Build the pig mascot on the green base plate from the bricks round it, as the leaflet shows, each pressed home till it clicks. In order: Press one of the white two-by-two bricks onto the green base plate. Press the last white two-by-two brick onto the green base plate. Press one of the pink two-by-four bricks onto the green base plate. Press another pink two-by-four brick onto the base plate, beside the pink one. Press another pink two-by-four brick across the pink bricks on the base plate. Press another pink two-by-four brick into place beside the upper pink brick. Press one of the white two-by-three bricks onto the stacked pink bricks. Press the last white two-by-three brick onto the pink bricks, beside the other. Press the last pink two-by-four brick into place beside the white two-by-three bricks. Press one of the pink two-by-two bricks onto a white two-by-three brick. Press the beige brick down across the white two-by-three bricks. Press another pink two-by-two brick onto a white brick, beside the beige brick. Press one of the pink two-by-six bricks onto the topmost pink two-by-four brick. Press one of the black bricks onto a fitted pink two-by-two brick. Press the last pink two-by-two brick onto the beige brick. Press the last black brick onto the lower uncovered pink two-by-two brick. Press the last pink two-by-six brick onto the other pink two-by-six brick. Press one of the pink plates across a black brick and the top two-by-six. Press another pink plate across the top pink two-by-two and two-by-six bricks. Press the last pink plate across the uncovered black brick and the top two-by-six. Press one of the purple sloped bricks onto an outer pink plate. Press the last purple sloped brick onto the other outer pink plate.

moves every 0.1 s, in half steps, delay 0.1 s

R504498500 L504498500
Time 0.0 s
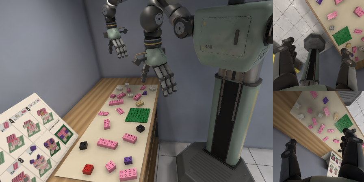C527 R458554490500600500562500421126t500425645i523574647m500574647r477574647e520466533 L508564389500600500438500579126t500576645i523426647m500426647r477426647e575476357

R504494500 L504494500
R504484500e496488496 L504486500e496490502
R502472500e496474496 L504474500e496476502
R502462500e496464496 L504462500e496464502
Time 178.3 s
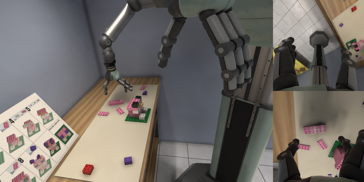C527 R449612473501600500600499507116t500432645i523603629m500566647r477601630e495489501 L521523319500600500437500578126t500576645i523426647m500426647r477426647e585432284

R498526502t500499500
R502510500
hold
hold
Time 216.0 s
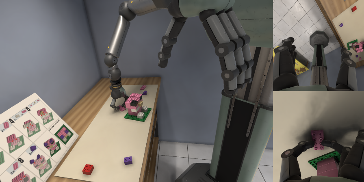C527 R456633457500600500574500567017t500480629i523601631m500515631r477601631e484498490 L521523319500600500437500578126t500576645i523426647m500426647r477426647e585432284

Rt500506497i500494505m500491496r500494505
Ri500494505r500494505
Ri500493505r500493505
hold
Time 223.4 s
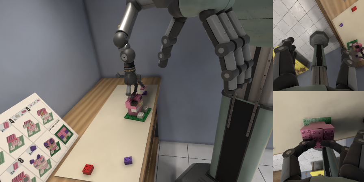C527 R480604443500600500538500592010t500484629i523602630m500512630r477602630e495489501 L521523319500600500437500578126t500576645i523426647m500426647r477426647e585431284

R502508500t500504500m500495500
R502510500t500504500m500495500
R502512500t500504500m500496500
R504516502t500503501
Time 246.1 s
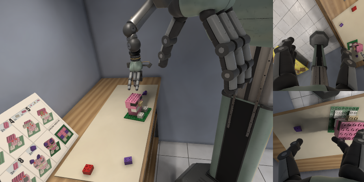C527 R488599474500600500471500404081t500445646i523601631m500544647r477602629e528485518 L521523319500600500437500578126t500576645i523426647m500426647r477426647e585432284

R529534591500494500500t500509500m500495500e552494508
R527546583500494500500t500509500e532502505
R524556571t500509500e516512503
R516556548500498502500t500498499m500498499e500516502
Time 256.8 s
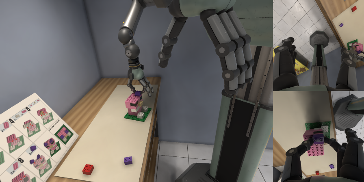C527 R487602449502600500592498462024t500478644i523578645m500520646r477578645e503486507 L521523319500600500437500578126t500576645i523426647m500426647r477426647e585431284

R504514500
hold
hold
R504508500t500524490m500463481
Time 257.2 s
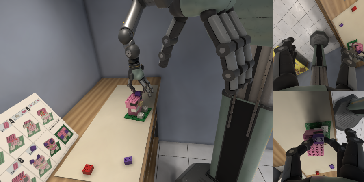C527 R487602449502600500592498462024t500478644i523578645m500520646r477578645e502486507 L521523319500600500437500578126t500576645i523426647m500426647r477426647e585431284

R504504500t500508498m500486496e502508498
R504502500t500499500m500499500
R504500500m500500501
R504498500t500499500m500499500
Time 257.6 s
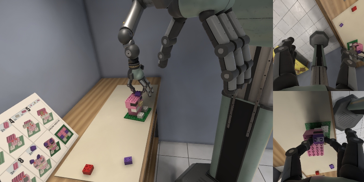C527 R487602449502600500592498462027t500477644i523578645m500522646r477578645e503487507 L521523319500600500437500578126t500576645i523426647m500426647r477426647e585431284

R504494500m500500499
R504482500t500498500m500502499
R502468498t500493500i500508496m500507499r500508496
R502462490500498502500t500488500i500514492m500512500r500513493
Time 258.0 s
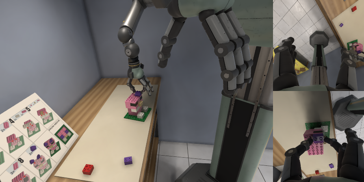C527 R487599449502600500592498462031t500475644i523578645m500523646r477579644e504486508 L521523319500600500437500578126t500576645i523426647m500426647r477426647e585431284

R499462476500496502500t500486501i500515491m500513501r500514492
R494470452500494502500t500490501i500513491r500513491
R492478426500488500500i500512491r500511492
R487486408500484500500t500498500i500509493r500509494
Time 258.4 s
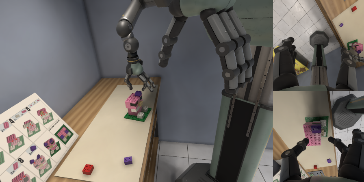C527 R486592442501600500594499466056t500462645i523595635m500536647r477594636e502486506 L521523319500600500437500578126t500576645i523426647m500426647r477426647e585431284

R485490396500484500500
R487496394500484502500r500503497
R489500394500482502500
R491504396500482502500i500501499
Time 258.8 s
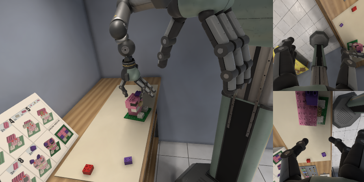C527 R482591419501600500598499478058t500461645i523602630m500537647r477601630e483491490 L520523319500600500437500578126t500576645i523426647m500426647r477426647e585431284

R489508394500482502500e436516390
R487514396500484500500e446510390
R487518396500484500500
R487520398498482500500
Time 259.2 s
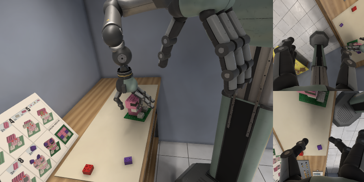C527 R479594397500600500600500491058t500461645i523602629m500537647r477602629e469495466 L521523319500600500437500578126t500576645i523426647m500426647r477426647e585431284

R489524400498482500500
R489532402500484502500
R489540404500484502500
R491550410498486500500
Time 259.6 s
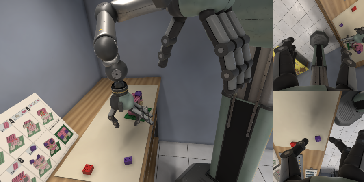C527 R475600375500600500600500504058t500461645i523602629m500537647r477602629e463499443 L521523319500600500437500578126t500576645i523426647m500426647r477426647e585431284

R492558422498488500500
R494560446500490502500
R499556468
R502542486498498502500
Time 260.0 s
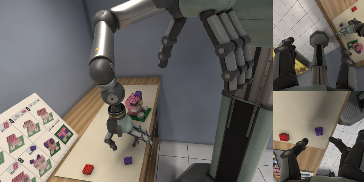C527 R473613360501600501599499512058t500461645i523602629m500537647r477602629e465507425 L521523319500600500437500578126t500576645i523426647m500426647r477426647e585431284

R500528498
R500512502
hold
R502498500
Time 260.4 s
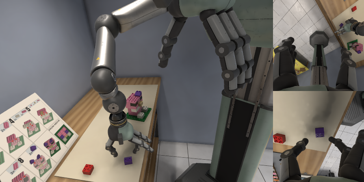C527 R473619359500600500599500513058t500461645i523602629m500537647r477602629e466510422 L521523319500600500437500578126t500576645i523426647m500426647r477426647e585431284

hold
hold
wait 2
R506514504t500503500m500496500r500501500e502500492
R510528504t500507500m500493500e506510490
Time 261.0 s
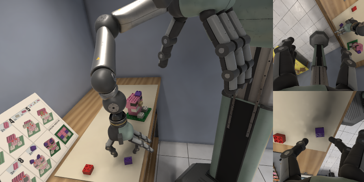C527 R473619359500600500599500513058t500461645i523602629m500537647r477602629e466510422 L521523319500600500437500578126t500576645i523426647m500426647r477426647e585431284

R510536504t500510500m500490500
R506538502t500512500m500489500
R504528502t500512500m500488500
R502516502t500512500m500488500
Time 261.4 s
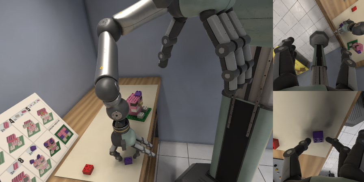C527 R474627359500600500599500513038t500471645i523602629m500527647r477603629e468514421 L521523319500600500437500578126t500576645i523426647m500426647r477426647e585431284

Rt500502499m500497499
Rt500504498i500497502m500493497r500498502
Rt500507497i500494505m500488495r500495505
Rt500509498i500494505m500487496r500492506
Rt500508498i500494505r500493506
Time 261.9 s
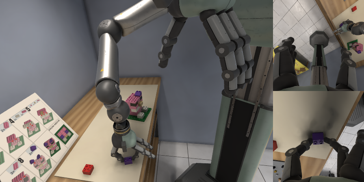C527 R475629359500600500599500513028t500476644i523600631m500521646r477601631e468515420 L521523319500600500437500578126t500576645i523426647m500426647r477426647e585431284

Ri500494505r500494505
R502498500i500493505r500493505
Ri500493504
Ri500493504
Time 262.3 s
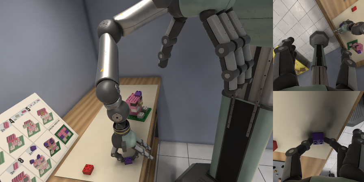C527 R474629359500600500599500513027t500476645i523593637m500521646r477593637e468515420 L521523319500600500437500578126t500576645i523426647m500426647r477426647e585431284

Ri500493504r500495503
R502496500i500493504r500495503
R502482500i500493504r500495503
R502464502i500494503
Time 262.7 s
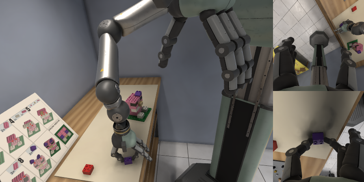C527 R474629359500600500599500513027t500476645i523584642m500521646r477586641e468515420 L521523319500600500437500578126t500576645i523426647m500426647r477426647e585431284

R502442512500502500500
R505426524500504500500
R505420540500508500500
R506422558500512498500
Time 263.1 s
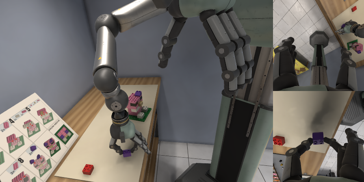C527 R475617362500600500599500511027t500476645i523579645m500521646r477584643e465509426 L521523319500600500437500578126t500576645i523426647m500426647r477426647e585431284

R506430574500516498500
R509440584502518500500e497462580
R509450590502518500500e503464588
R509458592502518500500
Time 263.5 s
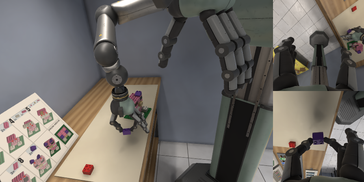C527 R476602377500600499600500500027t500476645i523579645m500521646r477584643e464500443 L521523319500600500437500578126t500576645i523426647m500426647r477426647e585431284

R509464596502520500500
R509470598500520500500
R509478600500520498500
R511484602500522498500
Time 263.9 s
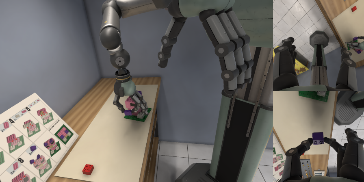C527 R477594398500600499599500485027t500476645i523579645m500521646r477584643e469495465 L521523319500600500437500578126t500576645i523426647m500426647r477426647e585431284

R511490604502522500500
R511496600502522500500
R511506590500518500500
R508514578500516500500
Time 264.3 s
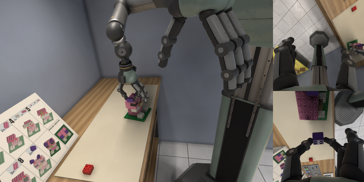C527 R479592420500600500595500469027t500476645i523579645m500521646r477584643e481492488 L521523319500600500437500578126t500576645i523426647m500426647r477426647e585431284

R506522552502510500500
R503528530502506500500
R502526512
R502516502
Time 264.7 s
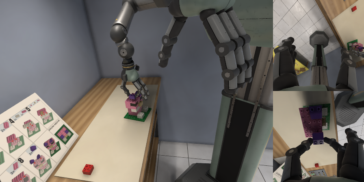C527 R480597433500600500592500461027t500476645i523579645m500521646r477584643e490490497 L521523319500600500437500578126t500576645i523426647m500426647r477426647e585431284

R502506500
R504502500
hold
hold
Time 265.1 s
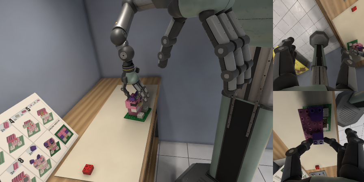C527 R480599433500600500592500461027t500476645i523579645m500521646r477584643e489491496 L521523319500600500437500578126t500576645i523426647m500426647r477426647e585431284

Rt500511496i500501499m500483494
Rt500521492i500503498m500469486r500501499
Rt500531484i500503499m500456473
Ri500501500r500499500
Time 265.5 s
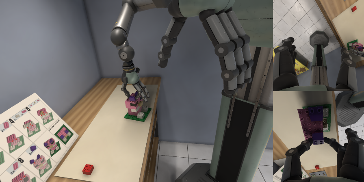C527 R480599433500600500592500461026t500477644i523579644m500520646r477584643e489491496 L521523319500600500437500578126t500576645i523426647m500426647r477426647e585431284

Rt500531484i500498501m500456472r500497501
Rt500531485m500455472r500496502
Ri500497501r500496502
hold
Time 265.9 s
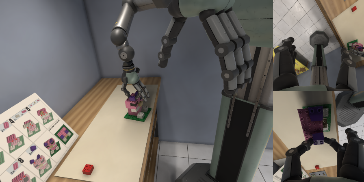C527 R480599433500600500592500461024t500478644i523579645m500520646r477580644e489491496 L521523319500600500437500578126t500576645i523426647m500426647r477426647e585431284

hold
R502500500498500500500
R502502500498500498500
R504502500
R504502500
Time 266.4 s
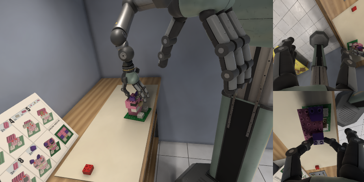C527 R480600433501600499592499461024t500478644i523578645m500520646r477579645e490491497 L521523319500600500437500578126t500576645i523426647m500426647r477426647e585431284

R502504500
R502506500
R502506500
R502508500
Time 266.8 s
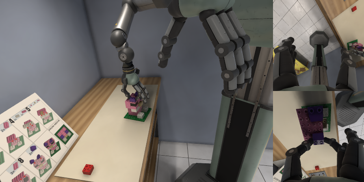C527 R480601433501600499592498461024t500478643i523578645m500520646r477579645e489491496 L521523319500600500437500578126t500576645i523426647m500426647r477426647e585431284

R502512500
R504514502
R504512500
hold
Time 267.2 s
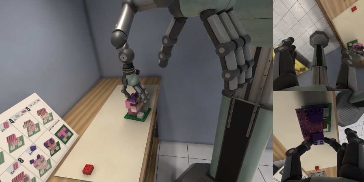C527 R480602433501600499592499461024t500478643i523578645m500520646r477579645e489491496 L521523319500600500437500578126t500576645i523426647m500426647r477426647e585431284

hold
R502506500t500516494m500474489
R502504500t500499500m500499500
R504500500m500500501
R504498500m500499500
R502496500t500499500m500499500
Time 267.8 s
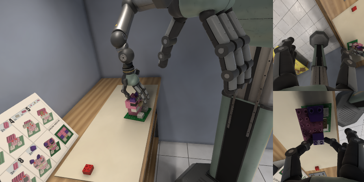C527 R480602433501600499592498461028t500476644i523578645m500522646r477579645e489491496 L521523319500600500437500578126t500576645i523426647m500426647r477426647e585432284

R504492500m500500499
R504482500t500495500i500502499m500504499r500502499
R502468500t500490500i500512494m500510499r500512493
R502448500t500486501i500517491m500514500r500514492
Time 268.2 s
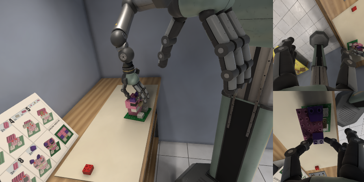C527 R480600433501600499592498461031t500475644i523578645m500523646r477579645e489491496 L521523319500600500437500578126t500576645i523426647m500426647r477426647e585431284

R504430500t500486501i500516490m500513501r500516490
R504414500t500486501i500512491m500512501r500512491
R504408498t500487500i500508493m500511500r500510492
R502418498502500502500t500487500i500507494m500512500
